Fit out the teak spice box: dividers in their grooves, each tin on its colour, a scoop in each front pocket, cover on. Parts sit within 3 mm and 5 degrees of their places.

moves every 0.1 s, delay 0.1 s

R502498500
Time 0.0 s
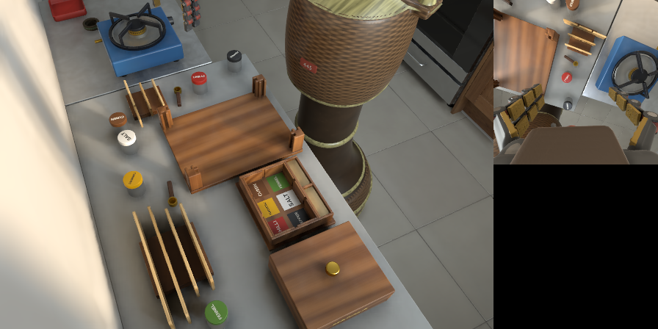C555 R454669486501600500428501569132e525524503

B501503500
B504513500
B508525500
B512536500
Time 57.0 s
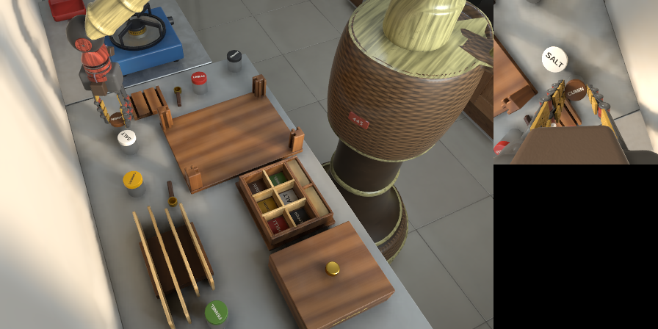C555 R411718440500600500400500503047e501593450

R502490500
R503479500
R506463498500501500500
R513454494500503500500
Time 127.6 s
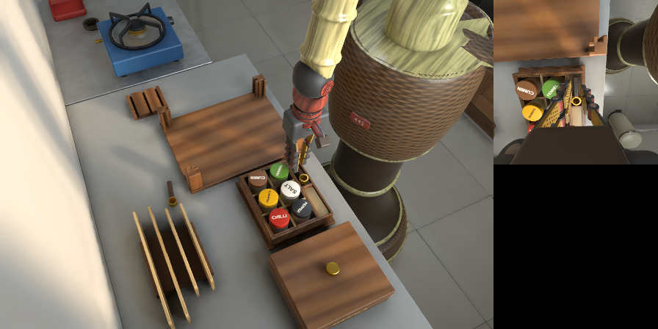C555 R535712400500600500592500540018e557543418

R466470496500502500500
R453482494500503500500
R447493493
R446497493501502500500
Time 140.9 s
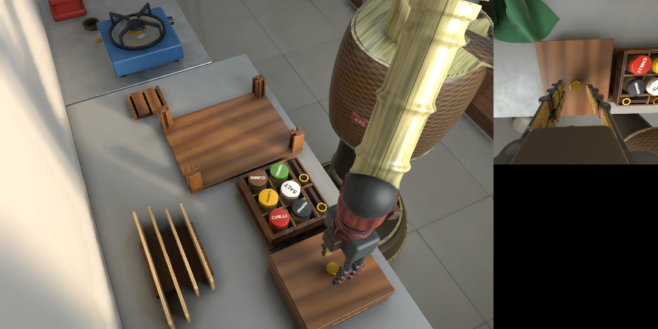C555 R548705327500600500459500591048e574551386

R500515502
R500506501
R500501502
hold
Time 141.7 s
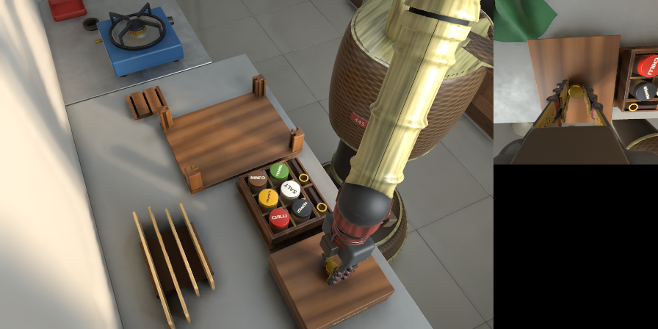C555 R548711328500600500460500591028e573556384

R500490501
R500479502500503500500
R499464503500513500500
R498453507500524500500
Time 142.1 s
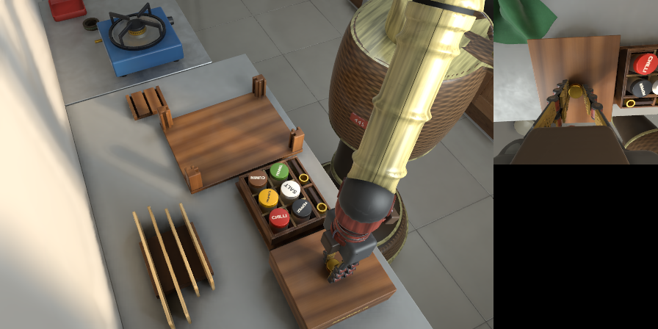C555 R548706328500600500464500593028e573553385

R494449515500530500500
R490453524500531500500
R485466534500531500500
R482480543501532500500
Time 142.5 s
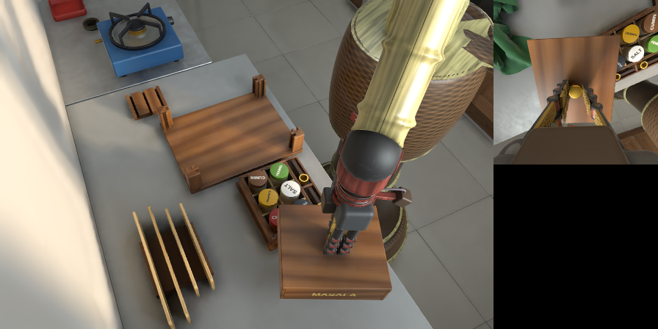C555 R545687335500600499508501600028e576539397

R480492549501532499500
R479496550500531500500
R479498550500531500500
R480498550501531500500
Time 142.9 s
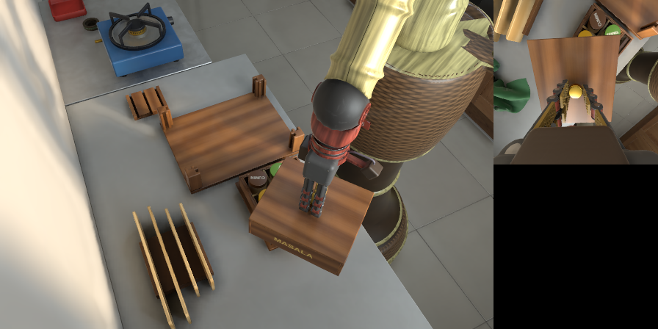C555 R536684356500600499554501584028e574532409

R480501549501531500500
R482506546501530500500
R486514536501525500500
R491519523501518501500
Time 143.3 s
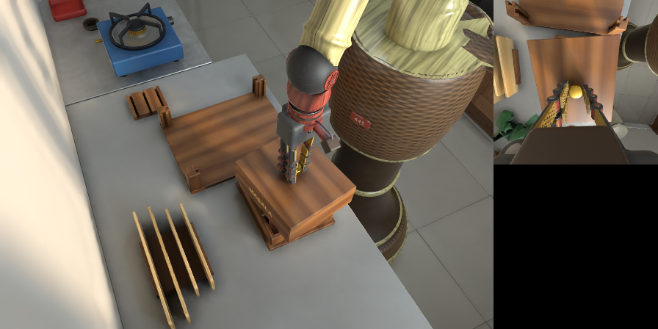C555 R528686376501600499586500551028e569530419

R496518511501509501500
R499513504
R500505501500500500500
hold
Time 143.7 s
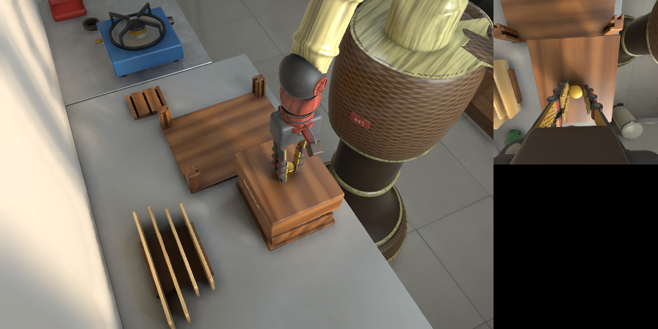C555 R526694380500600501592500540028e565534418

hold
R501498501
R501500499
R500501498500501500500
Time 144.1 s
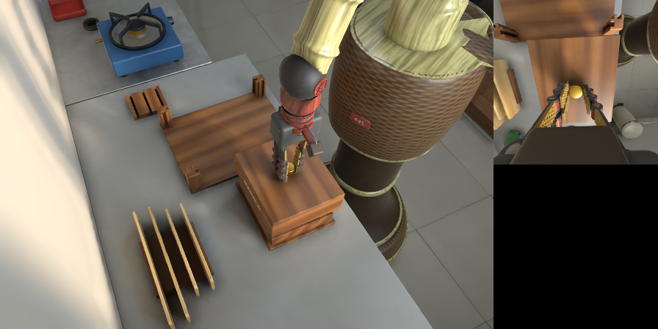C555 R526694380500600500592500540028e564534418

R500502499
R500503500
R500503501
R500502502
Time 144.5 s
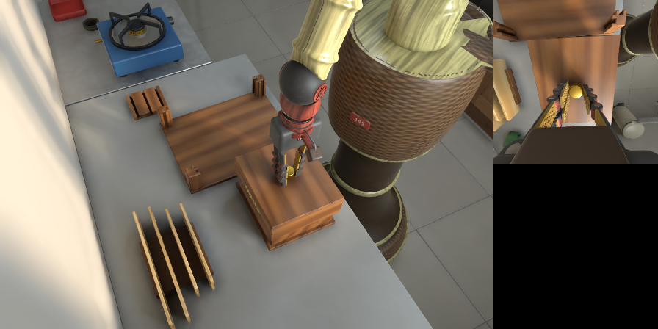C555 R526696379500600500592500539028e563536416

R500503502
R501503502
R501503501
R500503501
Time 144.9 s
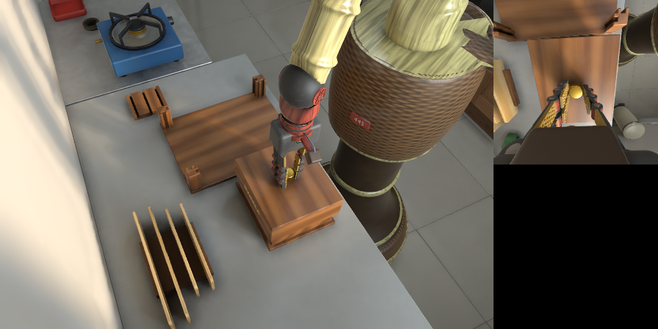C555 R526699379500600500592500539028e562537415

R500503501
R500503501
R500503501
R500503501
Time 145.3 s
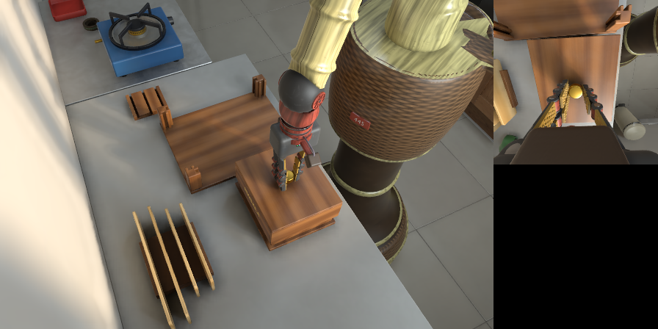C555 R526701379500600501592500539028e561539414

R500502501
R500503502
R500503502
R500503501
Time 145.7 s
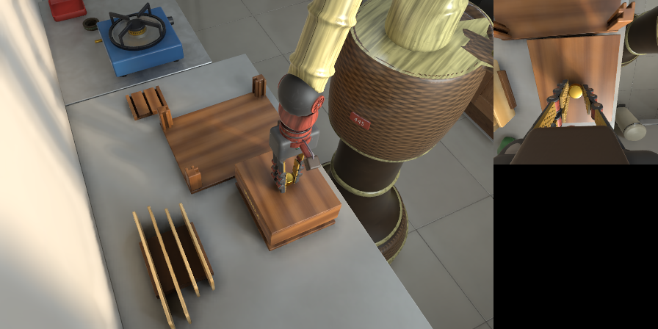C555 R526704379500600501592500539028e560540413

R500503501
R501503501
R501503501
R500503502
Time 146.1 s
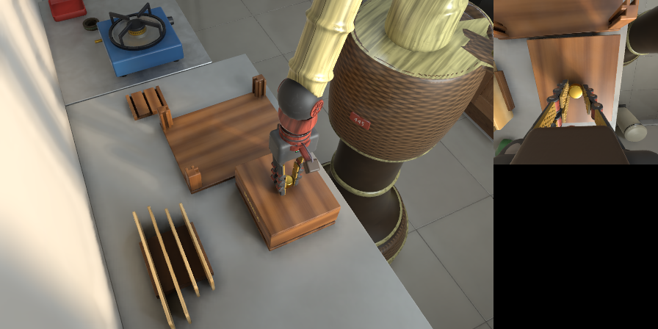C555 R526706379500600500592500539028e559542412

R500503502
R500503501
R500503501
R500502501
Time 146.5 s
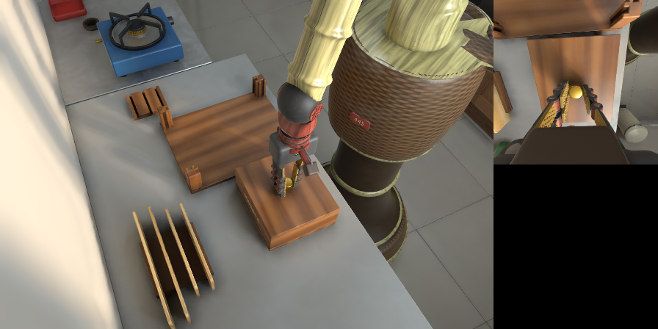C555 R526709379500600501592500539028e558544411

R500501501
hold
R500498501
hold
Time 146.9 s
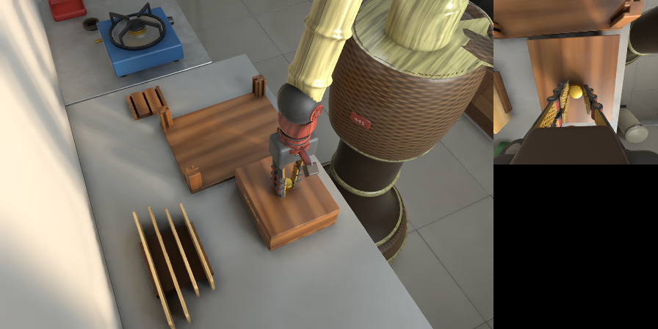C555 R526709379500600500592500539028e558544410

hold
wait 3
R500499501499500500514
hold
hold
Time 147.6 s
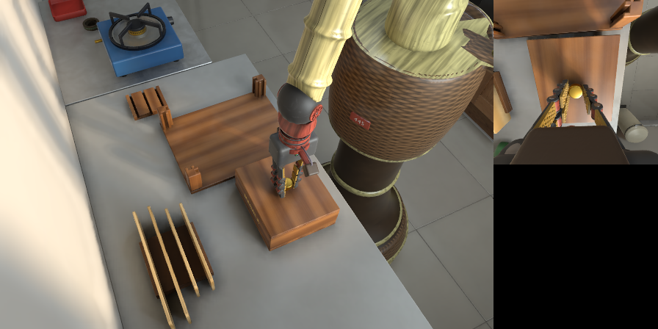C555 R526709379500600500592500539028e558544411

hold
hold
hold
hold
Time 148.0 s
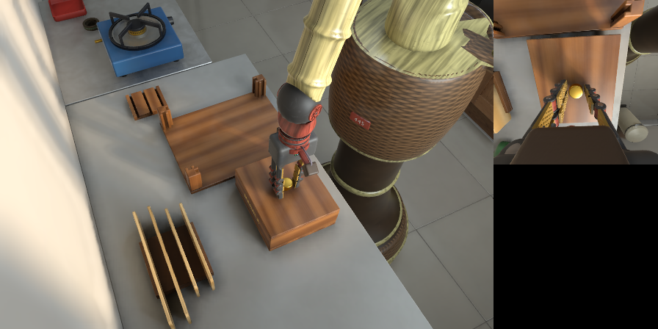C555 R526709379500600500592500539041e558544411

hold
hold
hold
R500492501
R500483501500500500540
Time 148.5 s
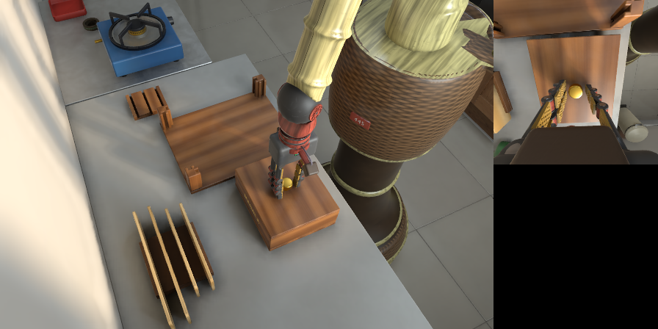C555 R526709379500600500592500539042e558544411

R500471502500500500540
R501463503500500500540
R500457501500500500540
R501457501501500500540
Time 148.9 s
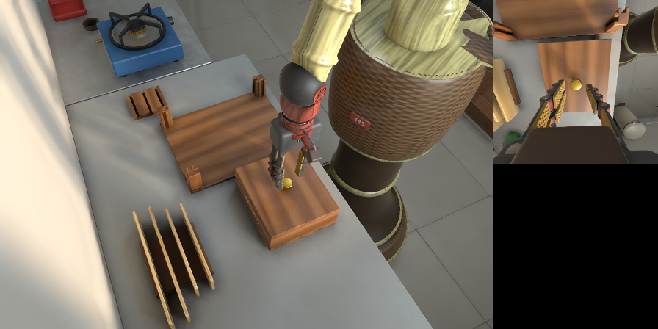C555 R526696379500600499592501539049e563537416

R500463501501500500537
R500471501
R499479501500500499500
R500486501
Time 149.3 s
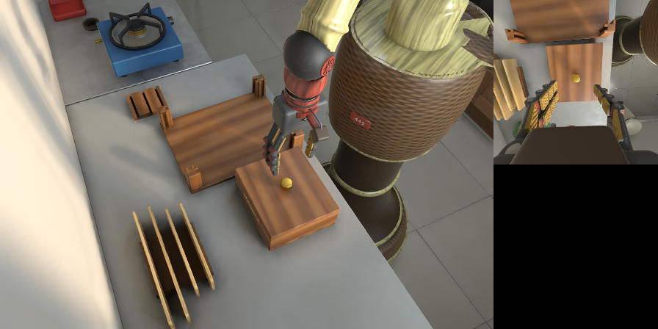C555 R527681379499600500592501539083e570527423

R500494502
hold
hold
hold
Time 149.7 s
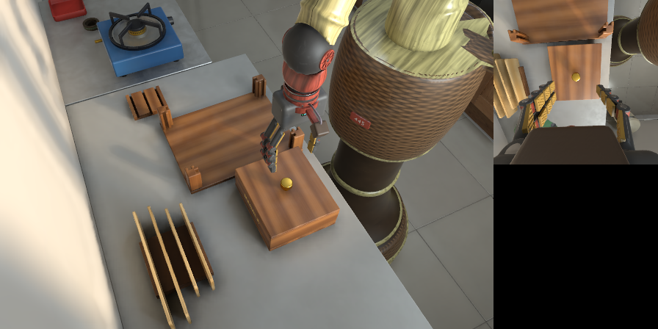C555 R526679379500600500592500539090e571526424

hold
hold
hold
hold
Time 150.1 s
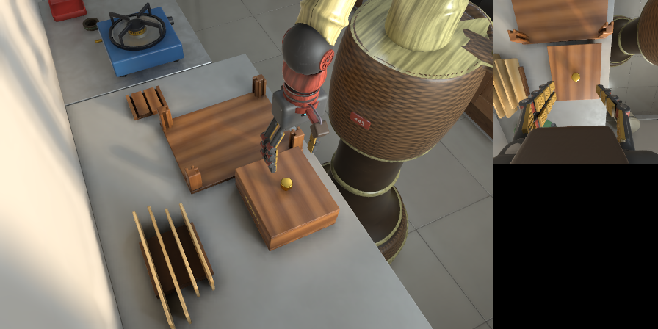C555 R526679379500600500592500539090e571526424

hold
hold
hold
hold
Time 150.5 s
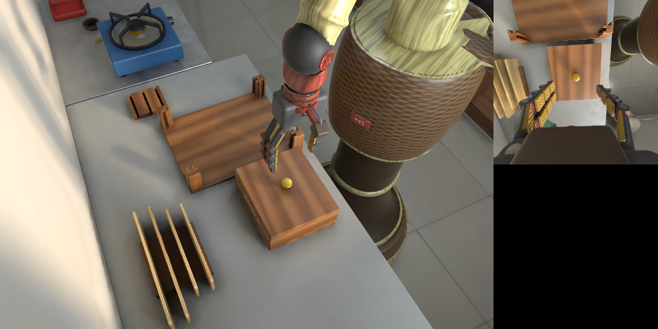C555 R526679379500600500592500539090e571526424

done
